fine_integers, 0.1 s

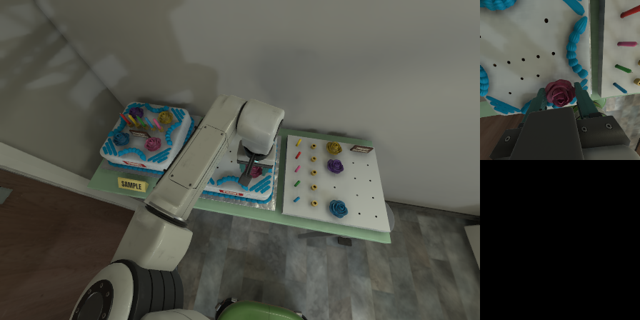R 717 200 86, 0 0 -100, 0 -100 0, 55. Base. Head 10 64. Camera 503 206 580, 43 8 -90, 17 -99 0
71747,19993,8607,31401,-57,-22,5486,0,0,0,1728,11164

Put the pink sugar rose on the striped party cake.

71760,20003,7371,31406,-51,-6,5303,1,-1,0,1726,11163
